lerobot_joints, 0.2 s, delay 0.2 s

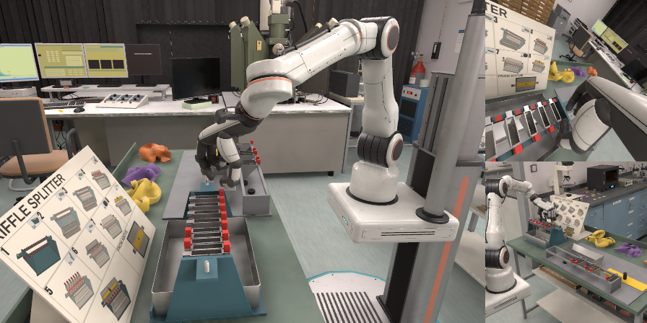R joints -39 16 92 -66 88 74, 585 254 187, 2 -1 -100, 66 -75 2, 14, tips 24 42 155, 24 92 157, 9 62 105, -14 57 94, -30 55 85. Torso joints 436. Base. Camera 555 970 509, -4 -94 -35, -100 4 1
{"j1.pos": -39.3, "j2.pos": 15.9, "j3.pos": 92.0, "j4.pos": -65.6, "j5.pos": 88.4, "j6.pos": 73.9, "grip.pos": 10, "thumb_x.pos": 24.3, "thumb_y.pos": 41.6, "thumb_z.pos": 155.0, "index_x.pos": 24.3, "index_y.pos": 92.0, "index_z.pos": 157.0, "middle_x.pos": 8.9, "middle_y.pos": 62.0, "middle_z.pos": 105.4, "ring_x.pos": -14.0, "ring_y.pos": 57.1, "ring_z.pos": 93.8, "little_x.pos": -30.4, "little_y.pos": 55.5, "little_z.pos": 84.7, "t1.pos": 435.9, "forward.pos": 0.0, "left.pos": 0.0, "turn_left.pos": 0.0}

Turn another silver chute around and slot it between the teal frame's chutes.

{"j1.pos": -36.1, "j2.pos": 15.4, "j3.pos": 92.7, "j4.pos": -68.0, "j5.pos": 100.2, "j6.pos": 79.3, "grip.pos": 10, "thumb_x.pos": 24.2, "thumb_y.pos": 41.0, "thumb_z.pos": 155.0, "index_x.pos": 24.0, "index_y.pos": 91.9, "index_z.pos": 156.9, "middle_x.pos": 8.8, "middle_y.pos": 61.3, "middle_z.pos": 105.0, "ring_x.pos": -14.0, "ring_y.pos": 57.1, "ring_z.pos": 93.7, "little_x.pos": -30.1, "little_y.pos": 55.5, "little_z.pos": 84.8, "t1.pos": 435.8, "forward.pos": -0.1, "left.pos": 0.2, "turn_left.pos": 0.0}
